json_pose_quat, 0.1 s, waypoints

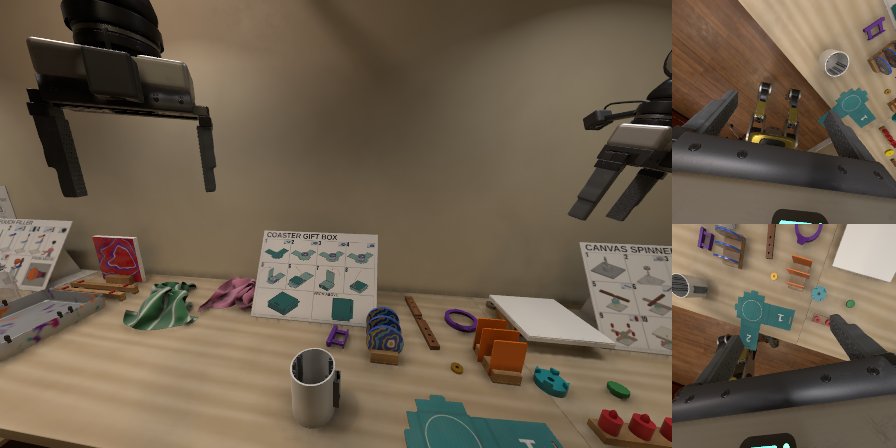R 261 -573 424, 26 7 -96, -8 -99 -9, 110. L 445 41 474, 0 0 -100, 0 -100 0, 110. Base. Camera 124 -40 490, 88 -42 -24, -43 -90 0
{"right": {"position": [0.261, -0.573, 0.424], "rotation": [0.040, -0.990, 0.046, -0.129], "gripper": 0.110}, "left": {"position": [0.445, 0.041, 0.474], "rotation": [0.001, 1.000, 0.000, 0.000], "gripper": 0.110}, "base": [0.000, 0.000, 0.000]}

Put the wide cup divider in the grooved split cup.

{"right": {"position": [0.250, -0.630, 0.316], "rotation": [0.070, -0.990, -0.042, -0.114]}, "left": {"rotation": [0.000, 1.000, 0.000, 0.001]}}
